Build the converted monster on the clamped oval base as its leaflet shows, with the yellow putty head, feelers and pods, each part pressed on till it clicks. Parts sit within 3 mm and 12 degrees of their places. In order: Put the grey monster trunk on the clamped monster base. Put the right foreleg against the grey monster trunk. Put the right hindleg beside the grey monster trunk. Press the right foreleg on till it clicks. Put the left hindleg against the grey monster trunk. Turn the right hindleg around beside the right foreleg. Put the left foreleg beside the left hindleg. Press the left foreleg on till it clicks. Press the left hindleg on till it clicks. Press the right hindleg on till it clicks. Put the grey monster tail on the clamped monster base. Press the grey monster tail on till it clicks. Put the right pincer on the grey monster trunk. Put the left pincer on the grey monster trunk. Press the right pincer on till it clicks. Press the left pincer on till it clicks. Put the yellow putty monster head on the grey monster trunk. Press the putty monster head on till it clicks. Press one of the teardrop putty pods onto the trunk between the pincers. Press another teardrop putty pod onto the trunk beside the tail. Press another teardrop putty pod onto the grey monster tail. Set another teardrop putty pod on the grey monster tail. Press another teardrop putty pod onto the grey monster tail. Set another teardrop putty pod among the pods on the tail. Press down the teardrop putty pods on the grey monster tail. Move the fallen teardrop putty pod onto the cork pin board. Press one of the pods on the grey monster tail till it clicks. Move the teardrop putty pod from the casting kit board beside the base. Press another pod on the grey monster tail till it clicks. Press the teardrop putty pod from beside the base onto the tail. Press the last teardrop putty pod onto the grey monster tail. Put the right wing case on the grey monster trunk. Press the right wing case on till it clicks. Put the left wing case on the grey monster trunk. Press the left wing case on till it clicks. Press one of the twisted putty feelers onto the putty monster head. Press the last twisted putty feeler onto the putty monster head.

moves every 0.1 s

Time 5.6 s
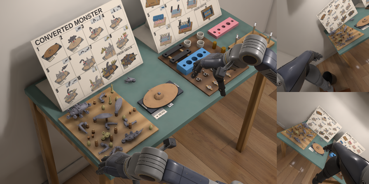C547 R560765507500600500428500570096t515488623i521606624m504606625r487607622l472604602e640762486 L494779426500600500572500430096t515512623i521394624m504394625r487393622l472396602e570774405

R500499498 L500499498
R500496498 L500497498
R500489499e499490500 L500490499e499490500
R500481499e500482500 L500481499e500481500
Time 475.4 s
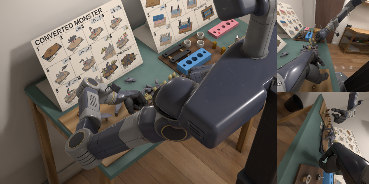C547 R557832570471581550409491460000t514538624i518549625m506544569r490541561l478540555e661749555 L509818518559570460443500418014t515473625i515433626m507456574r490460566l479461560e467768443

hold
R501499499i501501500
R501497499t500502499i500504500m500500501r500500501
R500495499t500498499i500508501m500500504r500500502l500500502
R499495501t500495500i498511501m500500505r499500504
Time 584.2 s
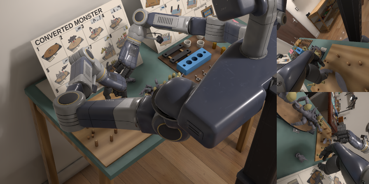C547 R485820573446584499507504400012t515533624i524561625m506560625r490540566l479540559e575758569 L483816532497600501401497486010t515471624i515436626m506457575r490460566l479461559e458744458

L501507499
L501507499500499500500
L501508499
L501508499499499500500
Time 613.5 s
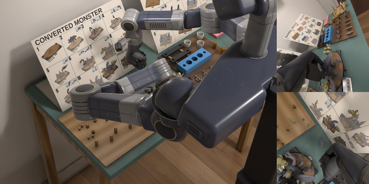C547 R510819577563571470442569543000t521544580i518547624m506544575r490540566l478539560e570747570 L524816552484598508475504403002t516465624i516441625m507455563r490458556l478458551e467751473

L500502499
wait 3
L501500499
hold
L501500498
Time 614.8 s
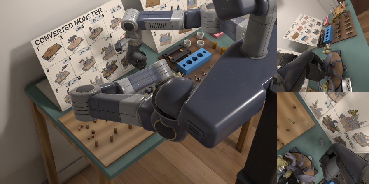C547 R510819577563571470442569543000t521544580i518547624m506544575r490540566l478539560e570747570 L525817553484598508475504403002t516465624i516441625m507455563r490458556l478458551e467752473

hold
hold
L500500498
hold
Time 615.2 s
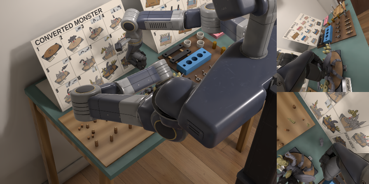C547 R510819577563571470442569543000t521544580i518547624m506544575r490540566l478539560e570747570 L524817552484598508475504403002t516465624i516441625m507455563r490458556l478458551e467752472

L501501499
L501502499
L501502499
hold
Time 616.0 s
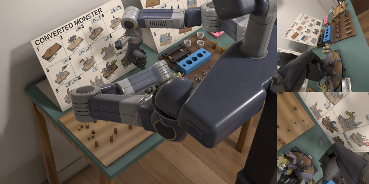C547 R510815577563572470442569543000t521544580i518547624m506544575r490540566l478539560e570746571 L524818552484598508475504403002t516464624i516441625m507455563r490458556l478458551e467752472

R507466499500499503500
R519474498501497508500
R532486497501494512500
R539493496501493515500 L501500499499500501500
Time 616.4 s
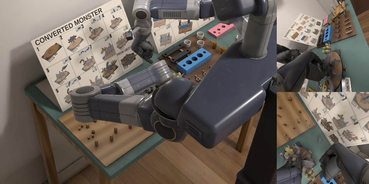C547 R518805577556579474433562541000t521544580i518547624m506544575r490540566l478539560e585742579 L524818552485598508475504403002t516464624i516441625m507455563r490458556l478458551e467752472

R544496495502492518500
R552497494503489521500e589516497
R556498493504488522500e595518483
R555498493505488521500e592520468
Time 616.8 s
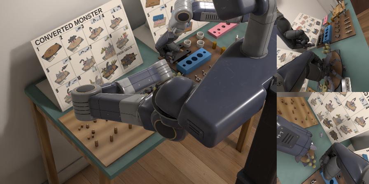C547 R538804576532593485412536531000t521544580i518547624m506544575r490540566l478539560e623749578 L525818552484598507475503403002t516464624i516441625m507455563r490458556l478458551e467752473

R553498493506488520500e585520454 L500500499
R550499494506489519500e576517443
R545500494506490516500
R532504496505493511500
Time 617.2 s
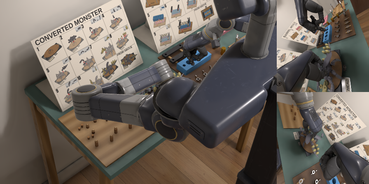C547 R559804574506600498402506517000t521544580i518547624m506544575r490540566l478539560e657757554 L525818552484598507475503403002t516464624i516441625m507455563r490458556l478458551e467752473

R517509498503496506500
R507508499501498502500
hold
hold
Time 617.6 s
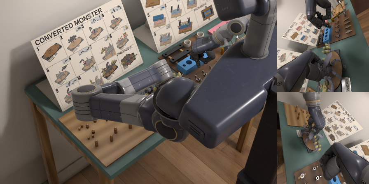C547 R563807574500600501401500514000t521544580i518547624m506544575r490540566l478539560e662759546 L525818552484598507475503403002t516464624i516441625m507455563r490458556l478458551e467752473

hold
R500499499500500500500 Lt500494498i500505498
Lt500499500i500501500
Lt500501500i500499500
Lt500503500i500498500
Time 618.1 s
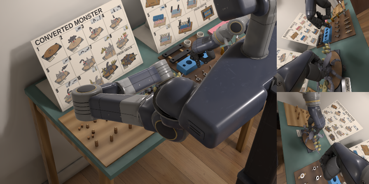C547 R563807574500600501401500514000t521544580i518547624m506544575r490540566l478539560e662759546 L525818552484598507475503403003t515466625i516440625m507455563r490458556l478458551e467752473

Lt500504500i500496500
Lt500504500i500496500
Li500496500
Li500497500
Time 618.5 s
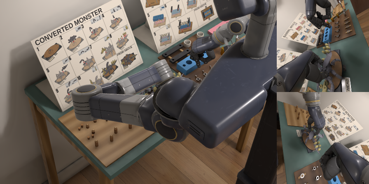C547 R563807574500600500401500514000t521544580i518547624m506544575r490540566l478539560e662759546 L525818552484598507475503403010t515470625i516436625m507455563r490458556l478458551e467752473

Li500499500
Lt500501500i499501500m500501505r500500503l501502502
Lm500500506r500501504l501503503
L501499499t500501500m499500506r500500505l500501504
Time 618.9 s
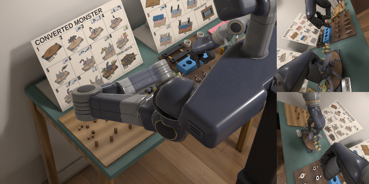C547 R563807574500600500401500514000t521544580i518547624m506544575r490540566l478539560e662759546 L525818552484598507475503403011t515471625i515435625m507456568r490458559l479461553e467752473

Lt500501500m499499504r500500504l500501503
L502500499r500500504
Lm500500502r500500502l500500502
Lm500500502r500500502l501500502
L500498499
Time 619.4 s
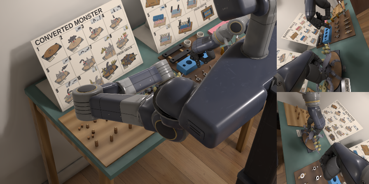C547 R563807574500600500401500514000t521544580i518547624m506544575r490540566l478539560e662759546 L525818553484598507475503403011t515471625i515435625m506456572r490458564l478461557e468752473

L500496499m500500502r500501501l500500502
L501494499r500501501l500500502
L501494499
L501493500m500501501r500501501
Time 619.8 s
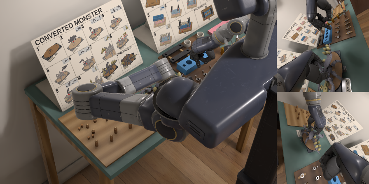C547 R563807574500600500401500514000t521544580i518547624m506544575r490540566l478539560e662759546 L525816553484598507475503403011t515471625i515435625m506456573r490459565l479461559e467751474

L501492500
L501488500e498491503
L501481500e496486503
L490481499499501498500e491483495
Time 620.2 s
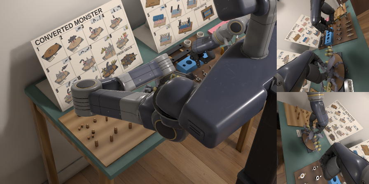C547 R563807574500600500401500514000t521544580i518547624m506544575r490540566l478539560e662759546 L526811553484598507475503403011t515471625i515435625m506457574r490460566l479461559e467748475

L470489497496503494500i500499500
L452496495494505490500
L444498493494505488500
L440498494495505487500
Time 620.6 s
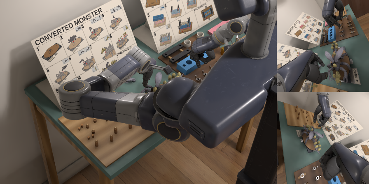C547 R563807574500600500401500514000t521544580i518547624m506544575r490540566l478539560e662759546 L509808551496600500469499405011t515471625i515435625m506457574r490460566l479461559e459739463

L439499494494505487500
R501500499 L438500494494505487500
L440505494495506486500
L446512494496506487500
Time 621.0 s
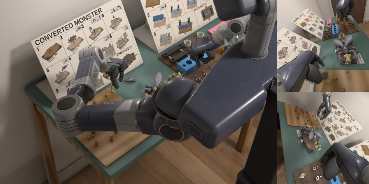C547 R563807574500600501401500514000t521544580i518547624m506544575r490540566l478539560e662759546 L482809549516598492462498407011t515471625i515435625m506457574r490460566l479461559e458746454

L468525495497504492500
L489534497e509517510
L500531498e507513506
L503521498e505509503
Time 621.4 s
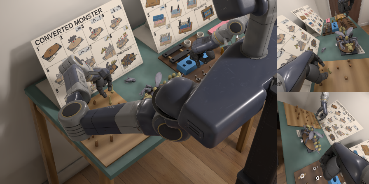C547 R563807574500600500401500514000t521544580i518547624m506544575r490540566l478539560e662759546 L474821548524596488459499409011t515471625i515435625m506457574r490460566l479461559e461754457

L502510498
hold
hold
hold
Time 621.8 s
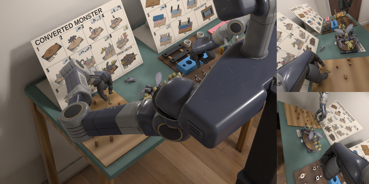C547 R563807574500600501401500514000t521544580i518547624m506544575r490540566l478539560e662759546 L474823547523597488459499409011t515471625i515435625m506457574r490460566l479461559e462755457

R494500495499499502500 L501502498t500495499i500503499
R486500491499498504500 L502504498501500500500t502482495i503516495m500500498r500500498l500500499
R477500486499497506500 L502506497501500499500t500495499i500503499m500499500r500500501l501500500
R470500482499496508500 L502507497t501484494i502515495m500500498r500500498l500500499
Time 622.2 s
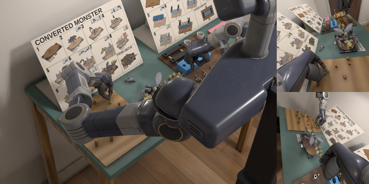C547 R557807570495600499401495511000t521544580i518547624m506544575r490540566l478539560e660762547 L475825547523597489459499409000t516460622i517445622m506457573r490460565l479461559e463757456

R462501478499495510500 L502509497t499509502i498493503m500500501r500500501l500500501
R456502476498494512500 L503509498t500500501i500499501m499500500r500500499l500500499
R455502475498494512500e475521506 L502508498t499510503i498492503m500500502r500500501l500500501
R458502475499494512500e476519504 L502505498i499495501m500500501r500500501
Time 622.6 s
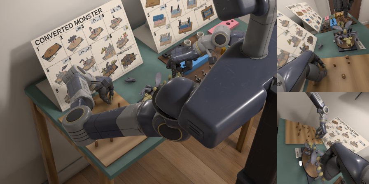C547 R536808559477597494403477502000t521544580i518547624m506544575r490540566l478539560e650771549 L476830546524597489459500409002t515465624i516440625m506456574r490460565l478461559e464759456

R464502478499495510500 L502502499i499496501
R471503483499497508500
R483506490500498506500
R493509495
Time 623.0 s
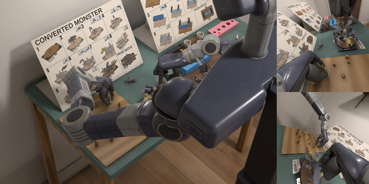C547 R525811553468594492406467497000t521544580i518547624m506544575r490540566l478539560e643777549 L476830546524597489459500409007t515469624i515438625m506456575r490460566l478461560e464759456

R498507497
hold
hold
L500500499
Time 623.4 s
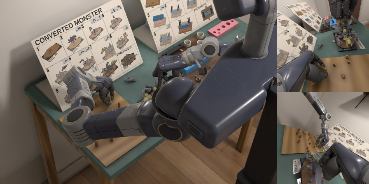C547 R524812552467594492406467498000t521544580i518547624m506544575r490540566l478539560e642778548 L476830546524597489459500409007t515469624i515438625m506456575r490460566l478461560e464759456

hold
hold
R501503500 L501499499
R501506501
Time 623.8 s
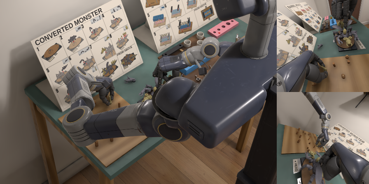C547 R525813553467594492406467497000t521544580i518547624m506544575r490540566l478539560e642778548 L476830546524597489459500409007t515469624i515438625m506456575r490460566l478461560e464759457

R501507500501500501500
R500506499
R500505499
R500505499
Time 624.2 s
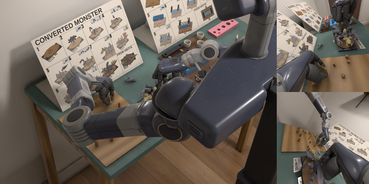C547 R524815553466594493406466497000t521544580i518547624m506544575r490540566l478539560e643779547 L476830546524597489459500409007t515469624i515438625m506456575r490460566l478461560e464759456

R500507499i499501500
R501509499
R501511499
R501514500
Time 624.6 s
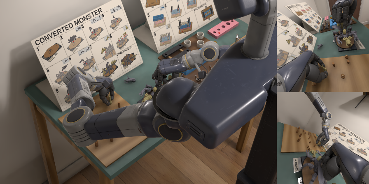C547 R524816553465593493406465498000t521544580i517546624m506544575r490540566l478539560e643779547 L476830546524597489459500409007t515469624i515438625m506456575r490460566l478461560e464759457

R501514500
Ri499503501
hold
hold
R501507499i499504501
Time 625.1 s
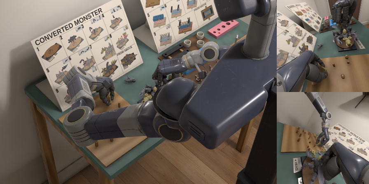C547 R524816553465593493406465498000t521544580i517547624m506544575r490540566l478539560e642779547 L476830546524597489459500409007t515469624i515438625m506456575r490460566l478461560e464759457

R502501500
R501495500500500498500
R501488499i499504501
R502478499
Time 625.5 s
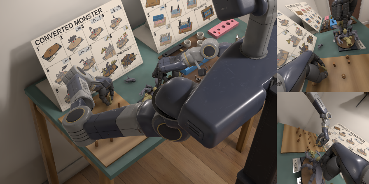C547 R524814553467594493406467498000t521544580i517547624m506544575r490540566l478539560e642778547 L476830546524597489459500409007t515469624i515438625m506456575r490460566l478461560e464759457

R503473500502501500500i500502501
R504481505510504500500i500501500
R506492511518507500500i500499500
R508498516522510501500i500499500
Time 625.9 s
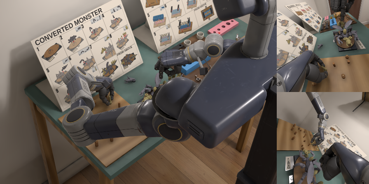C547 R526806558467594513406467499000t521544580i517548625m506544575r490540566l478539560e644779545 L476830546524597489459500409007t515469624i515438625m506456575r490460566l478461560e464759456

R509500518525511501500
R509501519526511502500
R509500519526510502500e504511467
R508500517523509502500e505505476
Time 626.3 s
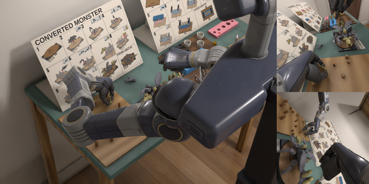C547 R530806567469580551407464501000t521544580i517547624m506544575r490540566l478539560e646786529 L476830546524597489459500409007t515469624i515438625m506456575r490460566l478461560e464759456

R507501514519507503500e503504480
R505504510514505502500e503502488
R503505506509503501500e503499498
R502503502505501501500e502498502
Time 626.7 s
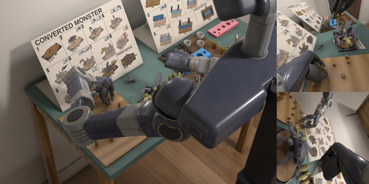C547 R532807572471569566408461500000t521544580i517547624m506544575r490540566l478539560e647786524 L476830546524597489459500409007t515469624i515438625m506456575r490460566l478461560e464759457

hold
hold
hold
Lt500495500i500504500
hold
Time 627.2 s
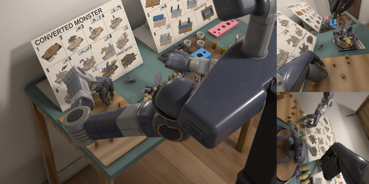C547 R532807572471568567408461500000t521544580i517547624m506544575r490540566l478539560e648786524 L476830546524597489459500409004t515467624i516440625m506456574r490460566l478461560e464759456

L501499499i500504500
Lt500496500i500505500
Lt500496500
Lt500499500i500501500
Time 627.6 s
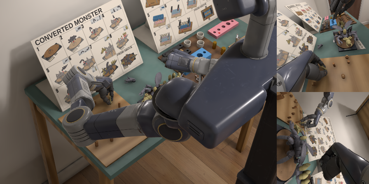C547 R532807572471568567408461500000t521544580i517547624m506544575r490540566l478539560e648786524 L476830546524597489459500409000t515464625i516443626m506457574r490460566l478461560e464759456

Lt501496498i501504498m500500498r500500498l501500499
L501500499m500500497r500500497l501500497
Lt501494498i501506498m500500497
Lm500500497r500500497
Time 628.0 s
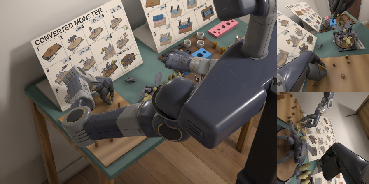C547 R532807572471568567408461500000t521544580i517547624m506544575r490540566l478539560e648786524 L476830546524597489459500409000t515463624i516443625m506456572r490460563l479461557e464759456

Lm500500497r500499498l500499498
Lt500495499r500499498
hold
hold
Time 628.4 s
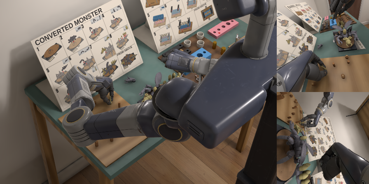C547 R532807572471568567408461500000t521544580i517547624m506544575r490540566l478539560e648786524 L476830546524597489459500409000t515463624i516444625m506456569r490459561l479460555e464759456

hold
hold
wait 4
L501498499
L501495499
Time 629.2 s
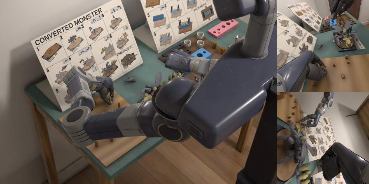C547 R532807572471568567408461500000t521544580i517547624m506544575r490540566l478539560e648786524 L476830546524597489459500409000t515463624i516444625m506456569r490459561l479460555e464759456

L500493499
L500491499
L500489499
L500488499
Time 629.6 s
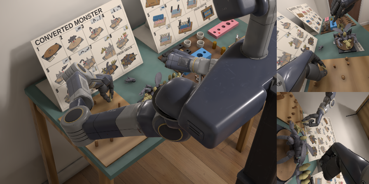C547 R532807572471568567408461500000t521544580i517547624m506544575r490540566l478539560e648786524 L476826546524597489459500409000t515463624i516444625m506456569r490459561l479460555e463758455

L501491499
L501496499e498495501
hold
hold
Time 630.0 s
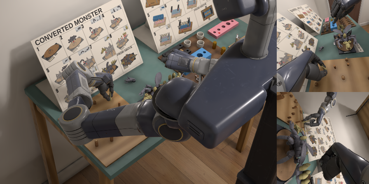C547 R532807572471568567408461500000t521544580i517547624m506544575r490540566l478539560e648786524 L476824546524597489459500409000t515463624i516444625m506456569r490459561l479460555e462756455

hold
L501490499
L501480499
L501469499
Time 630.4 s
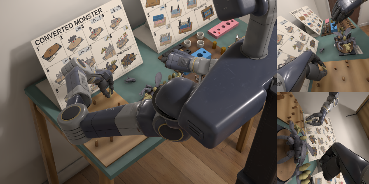C547 R532807572471568567408461500000t521544580i517547624m506544575r490540566l478539560e648786524 L476819546524597489459500409000t515463624i516444625m506456569r490459561l479460555e461754454

L505463499e492481496
L524466499500499499500e492481495
L545476499500498499500
L557487499500497499500
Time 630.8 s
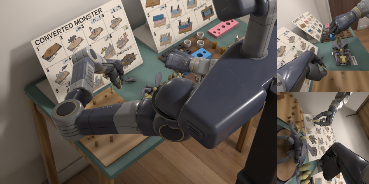C547 R532807572471568567408461500000t521544580i517547624m506544575r490540566l478539560e648786524 L489806546524596490461500408000t515463624i516444625m506456569r490459561l479460555e458747452

L560496499500496498500e499493504
L554500498501496498500
L543502498
R500500499 L525508499500499499500
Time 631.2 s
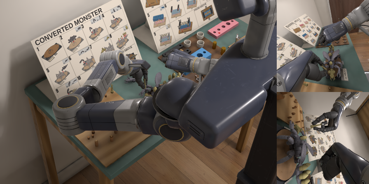C547 R532807572471568567408461500000t521544580i517547624m506544575r490540566l478539560e648786524 L511806546526596491465501406000t515463624i516444625m506456569r490459561l479460555e458744455

L509515499
L501516499
L500513499
L500507499t502494499i501505499m500500499
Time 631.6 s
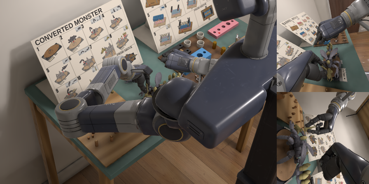C547 R532807572471568567408461500000t521544580i517547624m506544575r490540566l478539560e648786524 L511813546527596491465501406000t515463624i516444625m506456569r490459561l479460555e459748456

hold
hold
hold
L500500499
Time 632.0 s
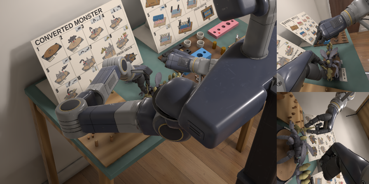C547 R532807572471568567408461500000t521544580i517547624m506544575r490540566l478539560e648786524 L511813546527596491465501406000t516463625i516443626m506456568r490459561l479460555e459749456

L500502499501500501500
hold
hold
L500501499
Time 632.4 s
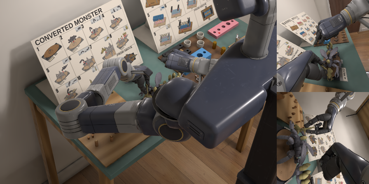C547 R532807572471568567408461500000t521544580i517547624m506544575r490540566l478539560e648786524 L511814546526596492465502406000t516463625i516443626m506456568r490459561l479460555e459749455

L500502499
L500503499
L501503499
L501503499t500495498
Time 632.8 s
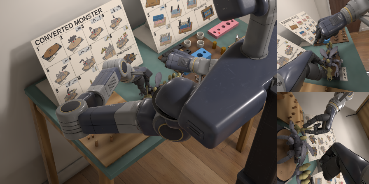C547 R532807572471568567408461500000t521544580i517547624m506544575r490540566l478539560e648786524 L511815546526596492465502406000t516463625i516443626m506456568r490459561l479460555e460750455

L501503499e500499501
hold
hold
hold
